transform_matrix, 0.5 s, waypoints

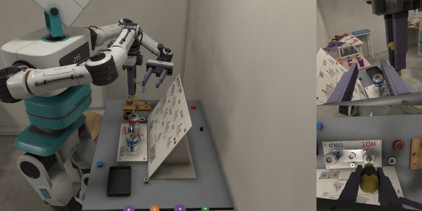R 317 137 250, -1 0 -100, -15 99 0, 32. L 389 182 267, 0 -99 -13, -100 0 0, 52. Base. Camera 723 -858 840, -23 81 -53, 96 29 3
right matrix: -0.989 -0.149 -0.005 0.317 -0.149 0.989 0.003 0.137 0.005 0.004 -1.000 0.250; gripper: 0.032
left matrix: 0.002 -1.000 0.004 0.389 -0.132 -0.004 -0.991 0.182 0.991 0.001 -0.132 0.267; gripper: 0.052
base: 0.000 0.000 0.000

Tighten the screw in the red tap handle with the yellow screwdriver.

right matrix: -0.521 0.853 -0.001 0.319 0.853 0.521 0.002 0.138 0.002 0.000 -1.000 0.247; gripper: 0.000
left matrix: 0.002 -1.000 0.003 0.389 -0.131 -0.003 -0.991 0.182 0.991 0.001 -0.131 0.267
